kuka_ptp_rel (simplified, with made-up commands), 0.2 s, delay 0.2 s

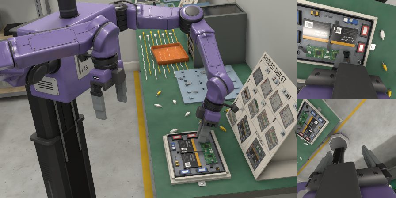R joints 153 66 48 129 -27 -110 89, 370 -248 333, 0 0 -100, 0 -100 0, 94. L joints 87 31 66 83 89 78 56, 477 109 41, -28 -18 -94, -55 83 0, 20. Torso joints 818. Base. Camera 1003 -1065 882, -47 75 -46, 87 49 -8

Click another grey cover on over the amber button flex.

R: PTP_REL {A1 -0.12, A2 -0.22, A3 0.06, A4 -0.11, A5 0.00, A6 0.13, A7 -0.04}
L: PTP_REL {A1 1.95, A2 -0.69, A3 -2.40, A4 4.19, A5 -7.59, A6 -1.66, A7 8.64}
L: GRIP(0.5)
